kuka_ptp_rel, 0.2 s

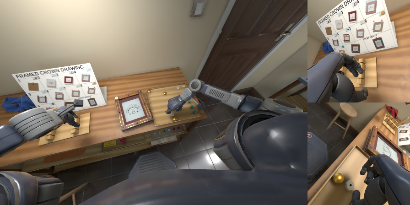R joints 69 68 -109 90 105 -63 -83, 383 -217 845, 0 0 -100, -10 99 0, 23, tips 16 20 106, 17 73 108, 6 43 74, -9 40 66, -21 39 60. L joints 83 95 -102 134 47 -76 91, 373 310 1001, 0 0 -100, -87 -50 0, 35, tips 15 -22 124, 24 -71 125, 7 -72 125, -10 -40 66, -21 -39 60. Torso joints 620. Base. Head -13 57. Camera 100 -16 1467, 53 -12 -84, -22 -97 0

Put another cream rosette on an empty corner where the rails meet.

R: PTP_REL {A1 -0.13, A2 -0.10, A3 -0.05, A4 0.01, A5 -0.12, A6 0.14, A7 0.15}
R: GRIP(22.4)
